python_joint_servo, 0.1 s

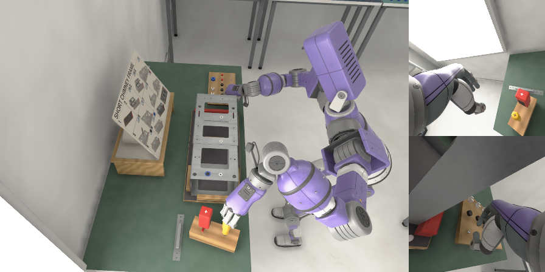R joints 33 55 -16 119 7 -89 45, 459 -412 23, -6 -40 -91, 92 -38 11, 8, tips 17 31 107, 18 63 108, 6 44 75, -10 41 66. L joints 151 69 -88 93 68 -106 58, 498 443 392, 0 0 -100, -71 -70 0, 40, tips 15 -19 124, 21 -75 125, 4 -74 126, -13 -75 121. Torso joints 402. Base. Camera 594 815 1211, 1 -62 -78, -100 -4 3
right.servo_j([0.584, 0.952, -0.278, 2.080, 0.127, -1.555, 0.790])
right.gripper.move(0.008)
right.move_thumb(0.017, 0.031, 0.107)
right.move_index(0.018, 0.063, 0.108)
right.move_middle(0.006, 0.044, 0.075)
right.move_ring(-0.010, 0.041, 0.066)
left.servo_j([2.643, 1.197, -1.535, 1.624, 1.194, -1.851, 1.016])
left.gripper.move(0.040)
left.move_thumb(0.015, -0.019, 0.124)
left.move_index(0.021, -0.075, 0.125)
left.move_middle(0.004, -0.074, 0.126)
left.move_ring(-0.013, -0.075, 0.121)
torso.move(0.402)
base.move(0.000, 0.000, 0.000)

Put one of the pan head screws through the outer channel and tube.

right.servo_j([0.576, 0.948, -0.285, 2.078, 0.104, -1.546, 0.798])
right.move_thumb(0.017, 0.030, 0.107)
left.move_middle(0.004, -0.075, 0.126)
